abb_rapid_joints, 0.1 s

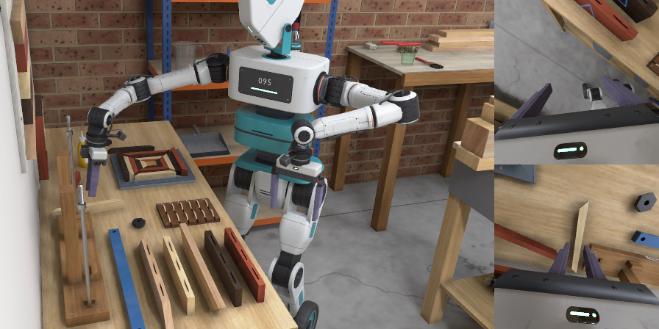R joints 65 50 -66 72 -114 85 -125, 569 -417 83, 12 -10 -99, 60 80 -1, 35. L joints 107 56 -117 118 -87 75 -121, 400 250 138, 0 0 -100, 0 -100 0, 128. Torso joints 363. Base. Camera 1782 768 957, -81 -41 -42, -47 88 6
T_ROB_R: MoveAbsJ [65.2,50.3,-65.6,72.0,-113.9,84.7,-124.5], vmax, fine, tool0;
T_ROB_R: g_MoveTo 34.5;
T_ROB_L: MoveAbsJ [107.4,55.8,-117.0,117.5,-87.0,74.6,-120.8], vmax, fine, tool0;
T_ROB_L: g_MoveTo 128.0;
Set_torso [362.8];
Set_base [0.0,0.0,0.0];

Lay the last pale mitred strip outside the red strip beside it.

T_ROB_R: MoveAbsJ [65.1,50.0,-65.9,71.8,-114.7,83.8,-124.2], vmax, fine, tool0;
T_ROB_L: MoveAbsJ [107.4,55.8,-117.0,117.5,-87.0,74.5,-120.9], vmax, fine, tool0;
